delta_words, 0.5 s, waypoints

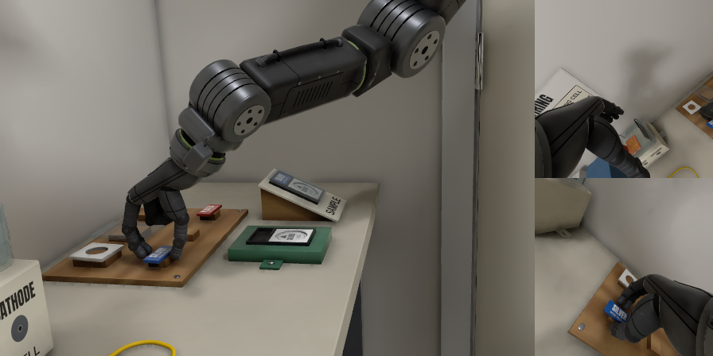R -145 247 677, -2 100 1, -95 -2 31, 29, tips 13 18 104, 20 60 105, 5 60 105, -8 34 56, -18 33 50. L -168 -67 495, 0 100 0, 97 0 -25, 81, tips 13 10 103, 18 -89 104, 3 -90 105, -11 -90 102, -24 -88 86. Camera 1123, -2 24 97, 100 6 0

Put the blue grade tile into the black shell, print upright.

R right 0 close 12t500504500i500493500m500491500r500501500l500500500 L right 0 tipaway 0
